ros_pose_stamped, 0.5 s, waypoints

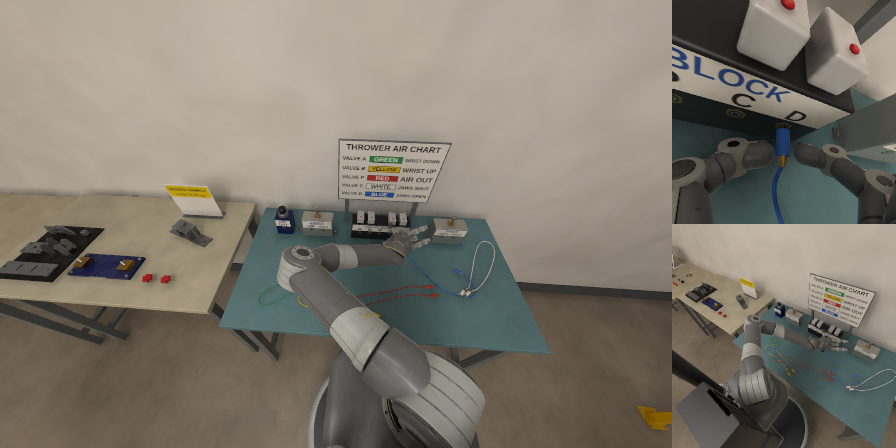R 712 -84 46, 74 -30 -60, 2 -89 46, 19, tips 0 -22 158, 30 125 157, 0 20 161, -30 123 159. Base. Head 6 49. Camera 18 165 916, 66 7 -75, 10 -99 0
pose: {position: {x: 0.7116, y: -0.0838, z: 0.0462}, orientation: {x: 0.888, y: 0.105, z: 0.393, w: 0.215}}
gripper: {position: 0.0191}
thumb: {thumb_x: 0.0000, thumb_y: -0.0222, thumb_z: 0.1578}
index: {index_x: 0.0303, index_y: 0.1252, index_z: 0.1565}
middle: {middle_x: 0.0000, middle_y: 0.0202, middle_z: 0.1606}
ring: {ring_x: -0.0303, ring_y: 0.1230, ring_z: 0.1586}
base: {forward: 0.0000, left: 0.0000, turn_left: 0.000}
head: {pan: 0.102, tilt: 0.851}

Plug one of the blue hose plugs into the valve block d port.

pose: {position: {x: 0.7132, y: -0.0830, z: 0.0468}, orientation: {x: 0.888, y: 0.105, z: 0.393, w: 0.215}}
gripper: {position: 0.0000}
thumb: {thumb_x: 0.0000, thumb_y: -0.0168, thumb_z: 0.1560}
index: {index_x: 0.0303, index_y: 0.1230, index_z: 0.1577}
middle: {middle_x: 0.0000, middle_y: 0.0097, middle_z: 0.1569}
ring: {ring_x: -0.0303, ring_y: 0.1249, ring_z: 0.1568}
head: {pan: 0.100, tilt: 0.851}
